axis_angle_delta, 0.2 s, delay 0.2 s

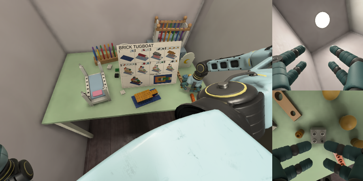R 236 -579 36, 0 1 -100, -89 -46 0, 19, tips 19 -17 109, 19 18 109, -19 18 109, -19 -17 109. L 293 214 490, 14 -27 95, -2 -96 -27, 46, tips 19 31 131, 19 -32 131, -19 -31 131, -19 31 131. Base. Head -34 57. Camera 108 -41 660, 44 -31 -84, -57 -82 0

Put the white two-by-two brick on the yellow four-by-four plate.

right position: -0.1 -0.2 -0.7; rotation: -0.99 0.16 0.02 0.4; gripper: 1.9; thumb: 0.0 0.0 0.0; index: 0.0 0.0 0.0; middle: 0.0 0.0 0.0; ring: 0.0 0.0 -0.1
left position: 0.0 0.0 0.0; rotation: -0.98 -0.20 0.01 0.1; gripper: 4.6; thumb: 0.0 0.1 -0.1; index: 0.0 0.0 0.0; middle: 0.0 0.0 0.0; ring: 0.0 0.0 0.0
base: 0.0 0.0 0.0
